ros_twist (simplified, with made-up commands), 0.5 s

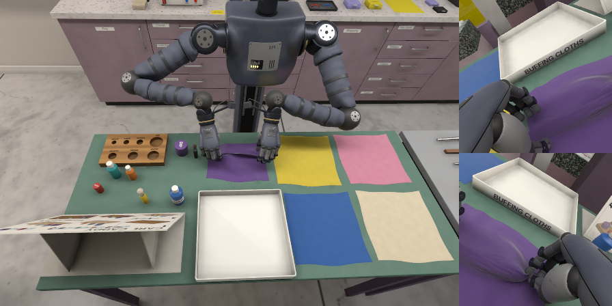R 408 -187 40, 4 19 -98, 100 0 4, 0, tips 14 45 122, 23 55 125, 3 55 125, -12 49 119, -28 52 109. L 409 -26 41, 4 -19 -98, -100 0 -4, 41, tips 15 -19 124, 21 -74 125, 4 -75 125, -13 -75 121, -28 -77 109. Base. Camera 978 -198 826, -59 6 -80, 6 100 3

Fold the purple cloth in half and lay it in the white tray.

right_twist: {linear: {x: 0.001, y: 0.000, z: 0.020}, angular: {x: 0.00, y: 0.02, z: 0.00}}
right_gripper: {position: 0.000}
right_thumb: {thumb_x: 0.000, thumb_y: 0.000, thumb_z: 0.000}
right_index: {index_x: 0.000, index_y: -0.002, index_z: 0.000}
right_middle: {middle_x: 0.000, middle_y: 0.000, middle_z: 0.000}
right_ring: {ring_x: 0.000, ring_y: 0.000, ring_z: 0.000}
right_little: {little_x: -0.001, little_y: -0.003, little_z: 0.000}
left_twist: {linear: {x: 0.002, y: 0.000, z: 0.020}, angular: {x: 0.00, y: 0.00, z: 0.00}}
left_gripper: {position: 0.041}
left_thumb: {thumb_x: 0.000, thumb_y: 0.000, thumb_z: 0.000}
left_index: {index_x: 0.000, index_y: 0.000, index_z: 0.000}
left_middle: {middle_x: 0.000, middle_y: 0.000, middle_z: 0.000}
left_ring: {ring_x: 0.000, ring_y: 0.000, ring_z: 0.000}
left_little: {little_x: 0.000, little_y: 0.000, little_z: 0.000}
cmd_vel: {linear: {x: 0.000, y: 0.000}, angular: {z: 0.000}}
